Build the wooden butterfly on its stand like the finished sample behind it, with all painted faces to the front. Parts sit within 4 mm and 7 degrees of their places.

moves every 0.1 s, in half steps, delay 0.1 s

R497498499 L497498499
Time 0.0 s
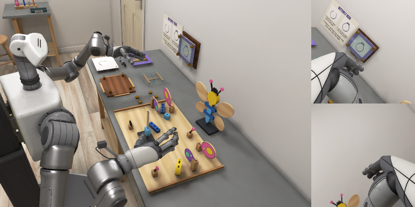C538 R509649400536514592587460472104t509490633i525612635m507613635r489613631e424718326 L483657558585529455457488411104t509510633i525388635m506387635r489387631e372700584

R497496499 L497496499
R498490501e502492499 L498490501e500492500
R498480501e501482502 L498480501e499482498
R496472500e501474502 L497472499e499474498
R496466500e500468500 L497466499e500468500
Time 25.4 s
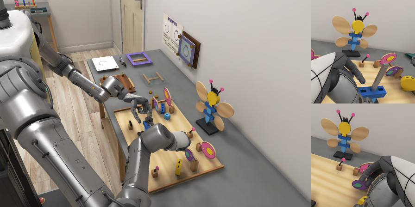C538 R529686422491593535594496534046t514521634i526584635m506581635r490543572e486628307 L494693472530565430408500460020t514475634i517424635m507452574r489455566e379661538

R554512534466498485500t501508500i500489500m500490500 L418474554499514498500m500500502r500502504
R554512534468498485500t501504500i500490500m500495500e551498581 L414476555500514500500m500500502
R554514533468498485500t500502500i500495500m500497500e547496580 L415478557498514501500
R547520527473498487500i500499500 L417476556498514501500m500500502r500500501
R539524521479498489500t500504499i500498499m500496499r500500499 L418476554500514500500m500500502
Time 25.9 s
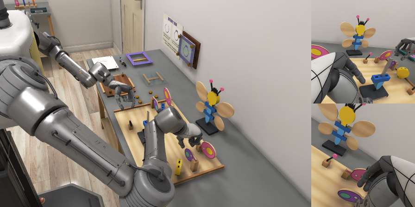C538 R545691429503600505592495538025t515529634i526570635m506570635r490543572e501627328 L472686487522564427404500471020t514475634i517424635m507452579r489457571e361641555

R524526512486498493500t500501500i500499500m500499500r499500500 L424478547500514500500
R508526503494500496500 L434482541500512500500
R501518497t500505499i500498500m500498499r500500499 L450488531498508501500
Rt500500501i500500501m500501500r501500500 L467490520498506501500
Rt500500501i500501500 L484494508500504500500
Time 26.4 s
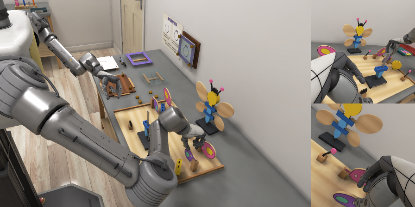C538 R550697431507600496592495539019t516533634i526568635m506568635r489543571e503630338 L454681499515564425402500480020t514475634i517424635m507453580r489457571e348618563

Ri500501500r500500501
hold
hold
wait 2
L499500496
R499498496
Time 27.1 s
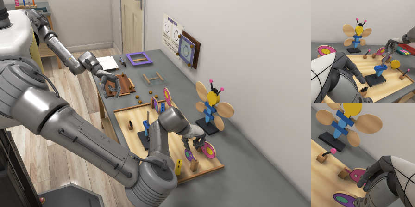C538 R550697431507600497592495539022t515532635i526570635m506570635r489543572e503631337 L453681499514564425402500482020t514475634i517424635m507453580r489457571e347615564

L499498496
hold
hold
hold
R499514498
R500530500
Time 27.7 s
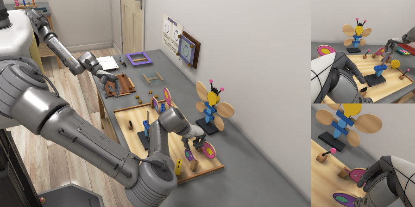C538 R550697431507600497592495539022t515532635i526570635m506570635r489543572e503631337 L453681499514564425402500482020t514475634i517424635m507453580r489457571e347615564

R502534499
R501528497e497510508
hold
R499502498
hold
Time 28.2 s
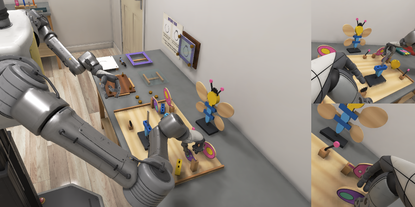C538 R550705431507600497592495539022t515532635i526570635m506570635r489543572e501634339 L453681499514564425402500482020t514475634i517424635m507453580r489457571e347615564

hold
Rt501504500i500498500m500499500
Rt501507500i500495500m500495500
Ri500495500
Rt501506500i500495500m500495500
Rt501506500i500495500m500495500
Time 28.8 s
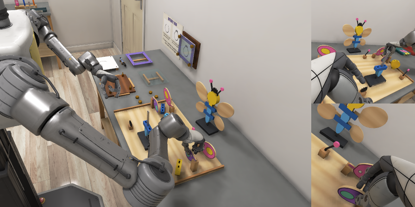C538 R550705431507600497592495539011t516538635i526565636m506565635r489543572e501634339 L453681499514564425402500482020t514475634i517424635m507453580r489457571e347615564

Rt501506500i500495500m500495500
Rt500500499i500494500m500495500
Rt500500499i500494500m500495500
R499500498t500502499i500498499m500497500
Rt502513496i499497498m500498498r500500499
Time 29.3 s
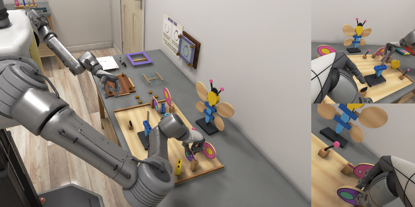C538 R550705431507600497592495539004t516538635i526558636m506558636r489543572e501634339 L453681499514564425402500482020t514475634i517424635m507453580r489457571e348615564

Rt503522493i498495497m500496496r500500497
Rt503525491i497490496m500493495
Rt502522492m499492496r500500497
R500494500497500499500t502521492r500500497
R498492501495500498500t502521492r500500497
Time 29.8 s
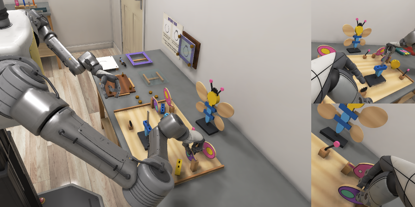C538 R550705431507600496592495539001t517542634i526560636m506559635r489543568e501634339 L453681499514564425402500482020t514475634i517424635m507453580r489457571e347615564

R498490501493500498500t502521492r500500497
R498486501495500498500t502521492r500501497
R498474501t502521492r500501497
R498462501t502521492r500501497
R498458501t502521492
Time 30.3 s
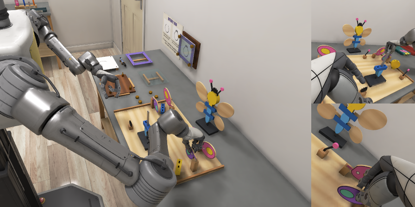C538 R550700431509599493592495539001t517542635i525560636m506559635r489544563e503632340 L453681499514564425402500482020t514475634i517424635m507453580r489457571e347615564

R497456497t502521492r500501498
R492442497t502521492e514468492
R485428495501500502500t501521492r499502499e516460487
R477414492503500503500t501521492i498488495e513456480
R470404490505500502500t501521492e510454477
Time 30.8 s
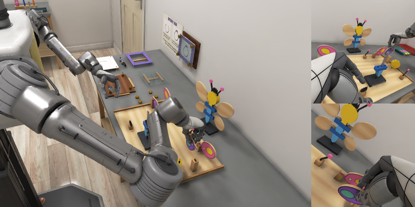C538 R548685431508599493592495539001t517542635i526560636m506559635r489546560e506625337 L453681499514564425402500482020t514475634i517424635m507453580r489457571e347615564

R464402495505500502500t501521492e510456483
R457408506505500502500t501521492i497489496e513460495
R446422526506500504500t501521492
R437440542506500504500t501521492
R431464559506500504500t501521492
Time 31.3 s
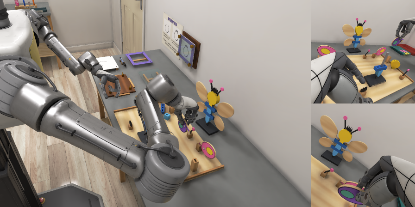C538 R536661434507600499592494539001t517542635i526559636m506559635r488547560e509615334 L453681499514564425402500482020t514475634i517424635m507453580r489457571e347615564

R429482571506500504500t501521492e517520575
R428494574505500502500t501521492e513524583
R431496575505500502500t501521492e507528588
R431498575505500502500t501521492e501528590
R430498573505500502500t501521492e497524591
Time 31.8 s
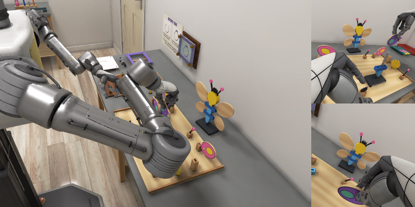C538 R517657454504600505592495538001t517542635i526559636m506559635r488547560e512620354 L453681499514564425402500482020t514475634i517424635m507453580r489457571e348615564

R430500573505500502500t501521492e493524591
R432504572505498502500t500521492e488524591
R435518569508498503500t500521492e481528578
R444540559508500503500t500521492
R463568536508500503500t500521492
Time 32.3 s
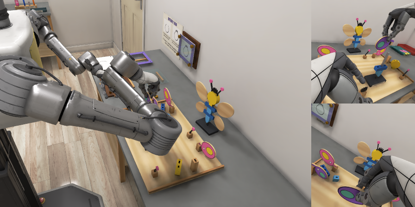C538 R498661475502600510592495538001t517542635i526559636m506559635r488547560e509627378 L453681499514564425402500482020t514475634i517424635m507453580r489457571e348615564

R482588514507500502500t500521492
R494588500507500502500t500521492e478542483
R499578496t500521492e482532481
R500558496t500521492e486524486
R499538496503500501500t500521492e490516491
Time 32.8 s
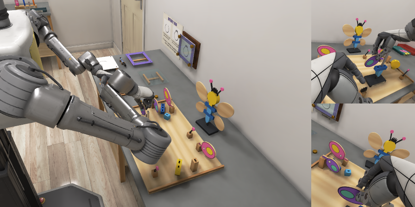C538 R495683479500599514592495538001t517542635i526559636m506559635r488547560e502639379 L453681499514564425402500482020t514475634i517424635m507453580r489457571e348615564

R499520496t500521492
Rt500521492
Rt500520492
Rt500520492
Rt500520492
Rt499520492
R497500499499498496500t499520492
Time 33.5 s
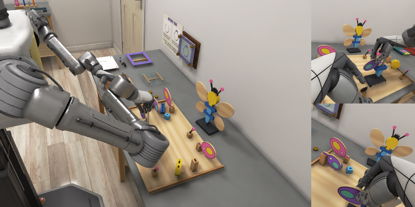C538 R495686479500599515592495538001t517542635i526559636m506559635r488547560e501641378 L453681499514564425402500482020t514475634i517424635m507453580r489457571e348615564

R495506498497494493500t499520492
R495510498497494493500t499520492i497488495
R497510499t499520492
R499510498499498498500t499520492m500492496
R499510498495498498500t499520492
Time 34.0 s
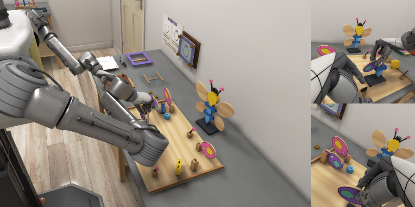C538 R494689479504599513591491541001t517542635i526559636m506559635r488547560e501642379 L453681499514564425402500482020t514475634i517424635m507453580r489457571e348615564

R497510499492500497500t499521492
R496514501490502495500t499521492
R496516501490500495500t499521492
R498516501492500497500t499520492
R500512500495500498500t499520492
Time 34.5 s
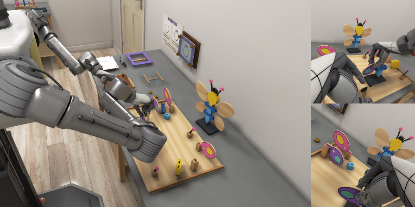C538 R494693479507600505590492542001t517542635i525559636m506558635r488547560e499642383 L453681499514564425402500482020t514475634i517424635m507453580r489457571e348615564

R499506498t499520492
Rt499521492
Rt498521492
Rt498520492
Rt498520492 Lt500501500i500498501
Rt498520492 Lt499508501i501489502m499500511
Rt498520492 Lt497520502i502478502m498485537
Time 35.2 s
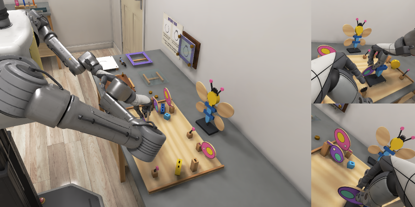C538 R494695479508600503590492542001t517542635i525559636m506558635r488547560e499643384 L453681499514564425402500482021t514475634i517423635m507453580r489457571e348615564

Rt498520492 Lt495529500i506471500m498457550
Rt498520492 Lt496524498m500444539
Rt498520492 Lt498515497i506487498m502454516
Rt498520492 Lm502474502
Rt498520492
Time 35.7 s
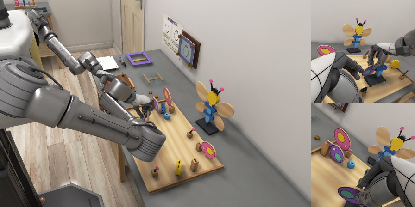C538 R494695479508600503590492542001t517542635i525559636m506558635r488547560e499643384 L453681499514564425402500482097t509507634i524390636m506398636r489457571e348615564

Rt498520492
Rt499510497i499494498m500496498 L506500500503500501500t501497501i500501500m500505500
Rt500500501i500499500m500499500 L519502505509498501500t501493501i500505500m500509500
Rt500499500i500501500m500501500 L534504510517496504500t502490500i500507499m500511500
L549504515524494506500t502490500i501504498m500511500
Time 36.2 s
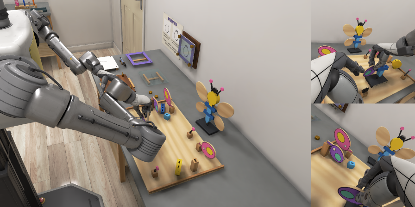C538 R494694479508600503590492542002t517540635i526559636m506559635r488547560e499643384 L455682500514566427402500481096t509506634i525395637m507393635r489457571e349615564

Rt500500499i500501500m500501500 L562504521530494505500t501491500i501503498m500511500e568500514
Ri500501500m500501500 L569508522533492506500t501491500i500504499m500511500e581500513
R497488499t499496500i500505500m500505500 L573508523533492508500t502490500i500507500m500511500e585504509
R497472497t499493499i500507499m500508500r500498505 L574508525535492508500t502490500i500510500m500510500e586508505
R498450494503500501500t499495499m500506500r500499505e516480502 L572508523535492508500t502490500i500511500m500510500
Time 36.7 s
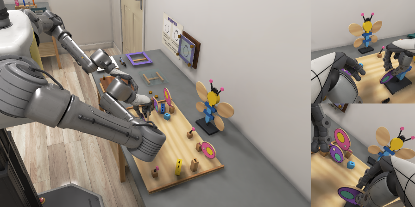C538 R494694480508600503590492542007t516538635i526562636m506562635r488547560e499642384 L473685507513584447403499475067t512491634i525404635m507411635r489457571e368616567

R498428494508502503500i500503500r501499506e521474494 L572508523535492508500t502490500i500511500m500511500
R501416487514502509500r501499505e520476475 L573508523535492508500t502491500i500510500m500511500
R505410470522502513500r500499505e520480447 L575508522535492508500t501491500i500510500m500505500
R511422446527504515500r500498504e516488416 L573510521535492508500t501491500i500511500m500505500
R515442423529504514500t500500501r500499502e508496383 L573510521535492508500t500499500i500504500m500501500
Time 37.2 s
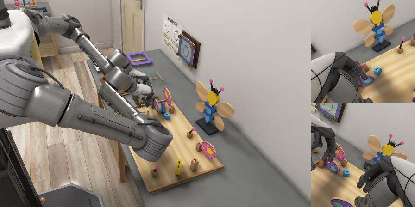C538 R494675477502599514591493540018t516534634i526568636m506567635r489545569e504637378 L493689516509597478405501468035t514476634i526421635m507427635r489457571e392619566

R516466405527502513500e494502360 L568514520533492506500t500497499i500502499m500505499r500500499
R517486396524502512500e478502347 L560518517528494506500t500501500i500501500m500502500r501500500
R517498396524504512500e464494344 L542524514521496505500t500497500i500504500
R517502396523504510500e453484342 L520528507512498502500t500497500
R517502396523502510500 L503524503i500501500m500501500
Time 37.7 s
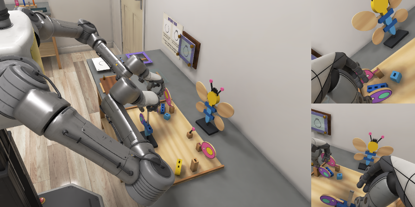C538 R499666453491592538593495536018t516533635i526568636m506567635r489543571e501636340 L510694522503600505407504463026t515471634i526428635m507431635r490457571e412622558

R515502397521502511500 L498510501t500492498i499503499m500504498r499500498
R515502397521502511500 L497500499501498497500t500499500i500501500m500499500r499500500
R518502398523504510500e420440374 Lt500499500i500501500m500501500
R518504398523504510500e419432388 Lt500495499i500503499m500502499r500500498
R518504398523502510500 Lt499502500i500499500m500499500r500500501
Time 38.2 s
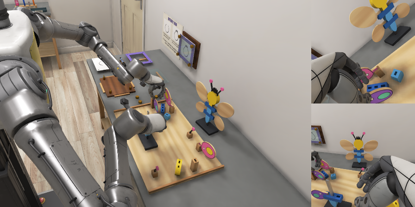C538 R503666426483581557595497532018t516533635i526568636m506567635r489543571e481625301 L511697523503600507408505462019t516466633i525431635m507432635r489457571e413625557

R516504404521502511500 Lt499503501i500499501r500500501
R514504415519502510500 Lm500497501
R512504433516504507500
R510502453511504506500
R505500474506502504500
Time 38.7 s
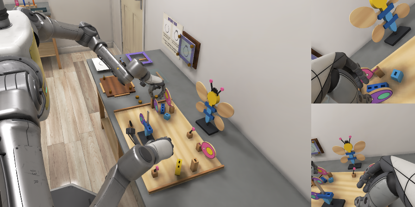C538 R507666402478567571595499530018t516533635i526568636m506567635r489543571e460611281 L511697523503600507408505462021t515468634i525430636m507431635r489457571e413625557

R501500491503500501500
hold
hold
L498498501
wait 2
R497500503 L497498503
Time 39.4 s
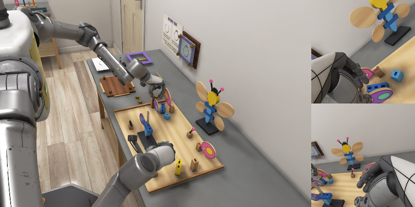C538 R508666399477564573595500530018t516533635i526568636m506567635r489543571e457610280 L511697523503600507408505462022t515468634i525430636m507431635r489457571e413625557

hold
hold
hold
L498514501
L500530500498500501500
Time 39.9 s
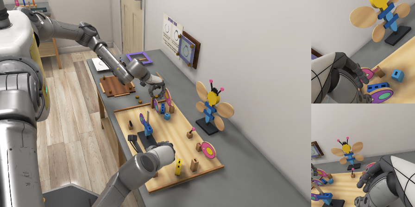C538 R508666399477564573595500530018t516534635i526568636m506567635r489543571e457611280 L511697523503600507408506462022t515468634i525430636m507431635r489457571e413625557

L501534502
L499530503
L496518501
hold
L498498501
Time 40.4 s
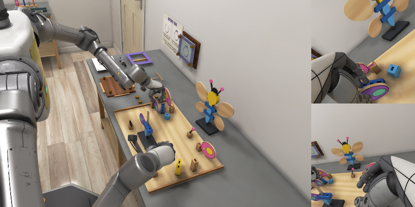C538 R508666399477564573595500530018t516533635i526568636m506567635r489543571e457611280 L511705523502600506407505462022t515468634i525430636m507431635r489457571e413629555

hold
Lt500498500i500502500m500501500
Lt501495500i500506500m500504500
hold
Lt501496500i500506500m500504500
Lt501496500i500506499m500504500
Li500506499m500504500
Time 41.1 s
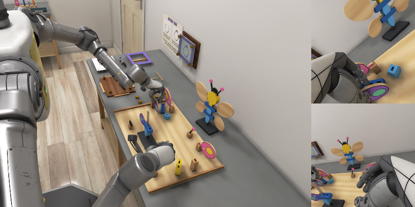C538 R508666399477564573595500530018t516533635i526568636m506567635r489543571e457611280 L512705523502600506407505462011t516463634i525437636m507435635r489457571e413629555

Lt501496500i500505500m500505500
Lt500501500i500501500m500505500
Li500499500m500505500
Lm500505500
Lt501491498i499505499m500502499r500500499
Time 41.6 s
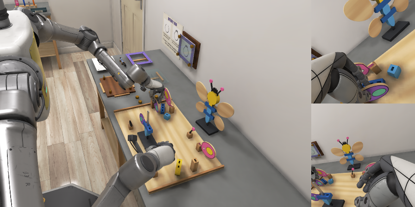C538 R508666399477564573595500530018t516534635i526568636m506567635r489543571e457611280 L512705523503600506407505462005t516463634i526441635m507442635r489457571e413629555

Lt502482495i498509498m500504497r500500497
Lt502478492i498511496m499507495
L498496501503500501500t502480493r500500497
L499492498508500503500t502480492i498511495m499509495r500500497
L499490498508500503500t502480493i497511496r500500497
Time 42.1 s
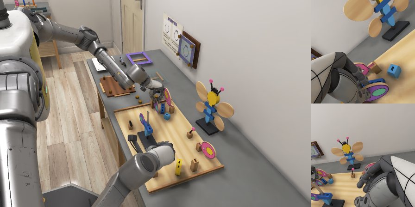C538 R508666399477564573595500530018t516533635i526568636m506567635r489543571e457611280 L511705523502600507407505462001t517460634i526443636m506442635r489457568e413629555

L499486498505500502500t502480493r500499497
L497476499t502480493r500499497
L498464501t502480493r500499497
L499458503t502480492r500499497e506474510
L497454499t502480492e505470513
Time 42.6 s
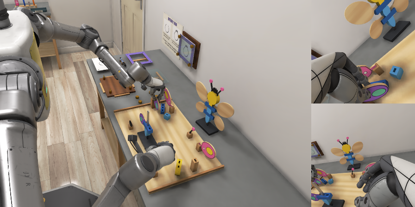C538 R508666399477564573595500530018t516533635i526568636m506567635r489543571e457611280 L512699523500599511407505462001t517459634i525443636m506443635r489455563e415627555

L490442497t502480492r500499498e500468515
L484426493497500499500t502480493r500499499e495460519
L477414490495500498500t502480493r500499499e489456521
L473404485495500498500t502480493e487452522
L473402476495500498500t502480492m500508496e493450520
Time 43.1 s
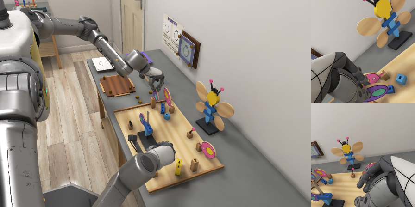C538 R508666399477564573595500530018t516534635i526568636m506567635r489543571e457611280 L509682522502600510407505462001t517459634i525443636m506443635r489454560e413617560

L473406465493500498500t501480492e501456513
L480420443493500498500t501480492m499508496e516470502
L487440423493500498500t501481493i497512495e536488488
L495464410493500498500t501481493e552506475
L502482400493500498500t501481493e561522465
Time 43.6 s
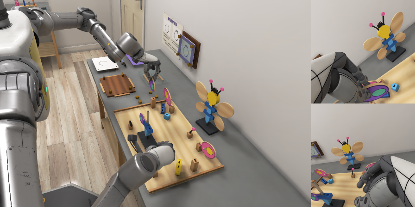C538 R508666399477564573595500530018t516533635i526568636m506567635r489543571e457611280 L503659509504600504408506462001t517459634i525443636m507442635r489454560e415607562

L502496396493500498500t501481493e568530454
L504498395495500498500t501481493e569534447
L505498397495502498500t501481493e568532443
L503498400494502496500t501481493e563528441
L503498400494500496500t501481493e562526435
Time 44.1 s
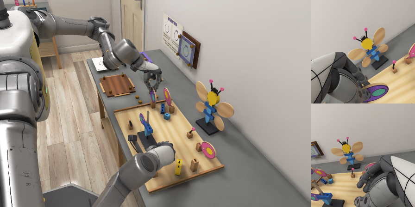C538 R508666399477564573595500530018t516534635i526568636m506567635r489543571e458611280 L505657480506600498408505462001t517459634i525443636m506442635r489454560e434615549

L503502400493500498500t501481493e560526429
L503518404492500497500t501481493e548534430
L502540418492500497500t501481493e531542436
L498568447492500497500t501481493e504550460
L497588475492500497500t501481493e482554481
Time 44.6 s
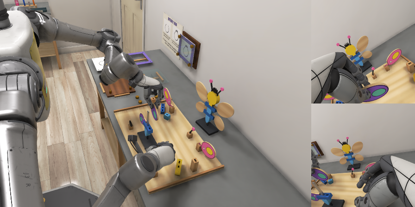C538 R508666399477564573595500530018t516533635i526568636m506567635r489543571e458611280 L507662453509599492408506462001t517459634i525443636m506442635r489453560e447624531

L498590494494500496500t501481493e472550494
L496580501t500481493e471542498
L497560503497500497500t500481493e478530500
L497540503t500481493
L497518503t500481493
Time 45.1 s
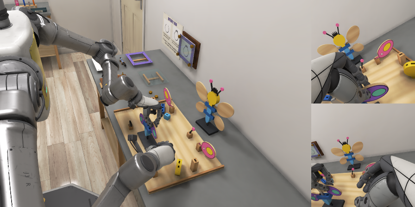C538 R508666399477564573595500530018t516533635i526568636m506567635r489543571e458611280 L507683450512599488408506461001t517459634i525443636m506442635r489454560e442636528

Lt500481493
Lt500481493
Lt500481493
Lt500481493
L496504501497502497500t500481493
L494508500493502494500t500481493
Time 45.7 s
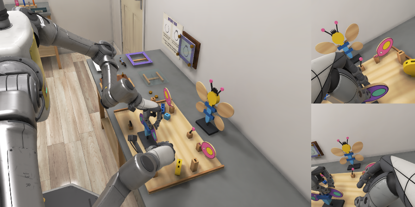C538 R508666399477564573595500530018t516533635i526568636m506567635r489543571e458611280 L507686450512599488408506461001t517459634i525443636m506442635r489454560e441637528

L494508502t500481493
L496508501499500498500t500481493
L499510498504500500500t500481493
L499510498507500502500t499481493
L499512498508500503500t499481493
